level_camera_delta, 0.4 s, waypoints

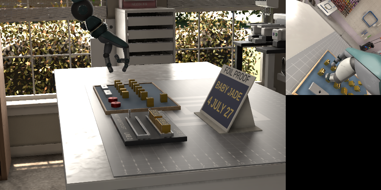R -93 269 1645, 0 100 0, 98 0 19, 18, tips 15 24 125, 15 70 125, 7 44 74. Base. Camera 348, 0 22 98, 100 2 0

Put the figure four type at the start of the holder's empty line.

R500500498500500500499t500500500i500500500m500500500 B511500500
